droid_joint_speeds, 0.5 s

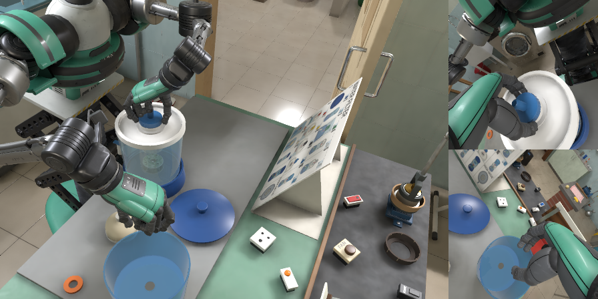R joints 70 68 -32 83 85 -87 -19, 546 -431 232, -6 -3 -100, 89 46 -7, 34, tips 15 22 125, 24 71 125, 7 71 125, -10 40 66, -22 39 59. L joints 106 -8 -81 59 129 -101 -88, 382 -156 230, 0 0 -100, 96 30 0, 55, tips 17 -12 124, 24 -82 125, 6 -82 125, -10 -42 56, -22 -42 51. Torso joints 214. Base. Camera 812 -761 800, -26 70 -67, 90 42 9

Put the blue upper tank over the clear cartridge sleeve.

[0.32, -0.56, -0.26, -0.65, -0.14, -0.36, -0.93, 0.80, 0.000, 0.007, -0.002, -0.002, -0.011, 0.000, 0.000, -0.012, 0.000, 0.000, -0.002, 0.000, 0.002, 0.000, 0.000, 0.09, -0.05, 0.09, -0.11, 0.03, -0.11, 0.04, 0.31, -0.002, 0.009, 0.000, 0.000, -0.012, 0.000, 0.000, -0.012, 0.000, 0.000, 0.003, 0.016, 0.001, 0.004, 0.010, 0.000, 0.000, 0.000, 0.000]
